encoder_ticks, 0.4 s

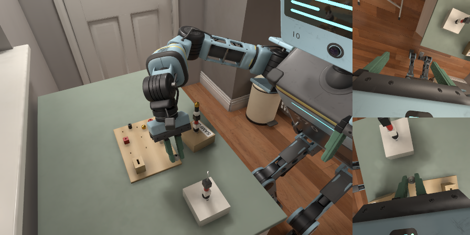R joints 146 38 -100 89 -60 72 -39, 587 -133 77, 2 42 -91, 100 -6 0, 19. L joints 166 42 -82 100 127 -115 69, 420 206 278, 0 0 -100, 0 -100 0, 110. Torso joints 233. Base. Camera 778 251 617, -34 -66 -67, -88 48 -3
3704,2483,908,3061,1360,2867,1606,19,3934,2522,1113,3189,3497,739,2837,110,233,0,0,2048

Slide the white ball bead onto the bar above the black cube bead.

3772,2368,929,3000,1409,2898,1679,0,3936,2521,1114,3186,3498,736,2837,110,231,0,0,2048
